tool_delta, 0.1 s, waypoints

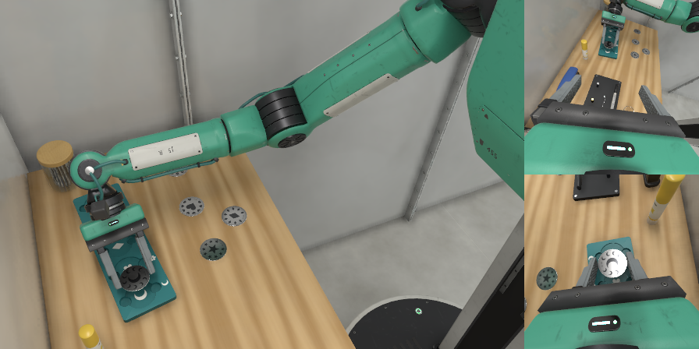R -226 809 496, 34 73 -59, -86 0 -50, 54. L -42 638 199, -40 53 75, 87 -5 50, 110. Camera 854, 1 73 68, 100 -2 0

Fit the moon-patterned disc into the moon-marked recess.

R512499521500500501496 L500500500500500500500
